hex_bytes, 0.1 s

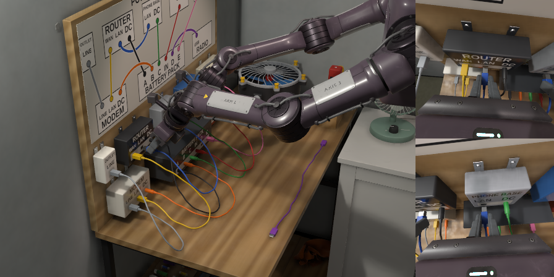R -102 886 1605, -52 82 24, 42 0 91, 14. L -167 886 1467, -52 82 24, 42 0 91, 14. Base. Camera 1085, 0 50 86, 100 1 0

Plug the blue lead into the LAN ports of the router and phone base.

81880081C800800800FFF81F800818800800800FFF800800800
